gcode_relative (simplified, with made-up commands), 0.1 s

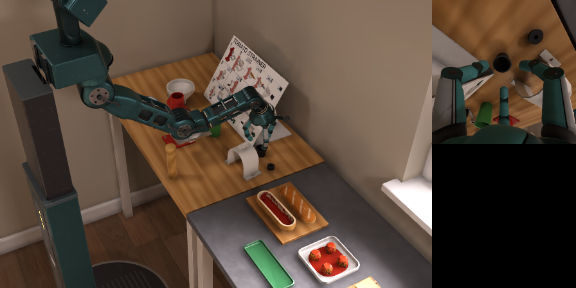R 672 -75 938, 1 1 -100, -98 -20 -1, 64, tips 0 -40 153, 35 20 152, -35 20 152. Base. Camera -375 -1477 2335, 40 66 -63, 86 -52 0

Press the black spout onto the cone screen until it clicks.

G91 G1 X0.5 Y0.6 Z-0.4 A0.0 B0.0 C0.0 S63.8
